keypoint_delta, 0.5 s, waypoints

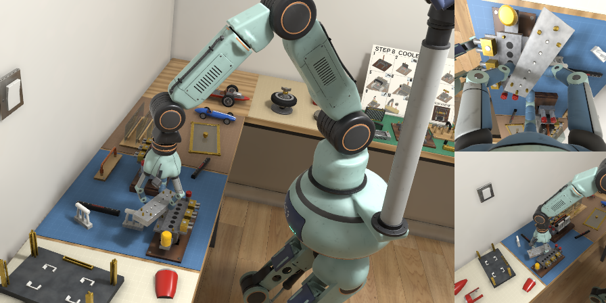R -75 738 934, -1 100 0, -85 -1 53, 54, tips 0 -37 147, 25 17 146, -33 19 146. Base. Camera 851, 7 52 85, 99 -14 0

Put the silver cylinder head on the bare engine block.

R539498523494500524505500474t500517495i497486497m498492499 B500500500
